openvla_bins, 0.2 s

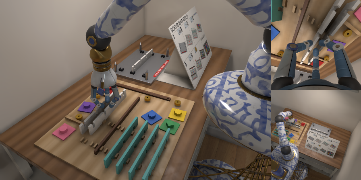R -106 47 718, 1 81 58, -89 -26 38, 21, tips 0 -19 147, 16 9 147, -16 9 146. Base. Camera 522, -2 -81 -59

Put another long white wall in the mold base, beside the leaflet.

128 133 131 128 128 128 38 128 128 128 128 128 128 128 128 128 128 128 128
